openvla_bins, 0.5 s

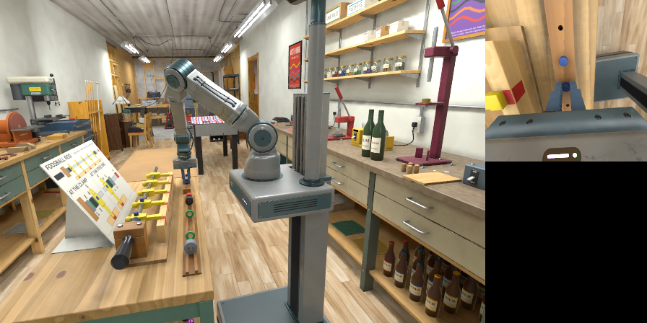R -279 99 1362, 3 97 26, 98 -8 19, 13. Base. Camera 457, -3 -97 -25

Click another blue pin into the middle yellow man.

127 110 123 128 128 128 1 128 128 128
